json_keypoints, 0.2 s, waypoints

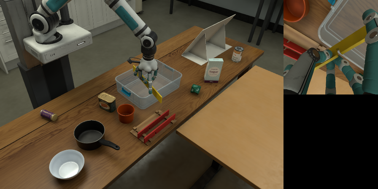R 570 264 190, -1 -1 -100, 32 95 -1, 3, tips 0 -9 146, 89 -29 145, 6 8 147, -6 8 147, -89 -29 145. Base. Camera 1314 -550 1011, -53 55 -64, 71 70 1
{"arm": {"points": [571.7, 264.4, 309.5, 566.6, 253.0, 189.6, 574.0, 274.7, 189.5], "thumb": [0.0, -8.5, 146.1], "index": [89.1, -28.7, 145.3], "middle": [6.0, 8.0, 147.2], "ring": [-6.0, 7.9, 147.2], "little": [-89.1, -28.7, 145.3]}, "base": [0.0, 0.0, 0.000]}

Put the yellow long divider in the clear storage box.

{"arm": {"points": [551.2, 285.8, 301.2, 549.1, 274.6, 181.3, 550.5, 294.6, 181.1], "thumb": [0.0, 7.9, 135.6], "index": [89.0, -28.6, 145.4], "middle": [-3.8, -5.4, 137.4], "ring": [3.8, -5.4, 137.3], "little": [-89.0, -28.6, 145.4]}, "base": [0.1, -0.2, 0.000]}
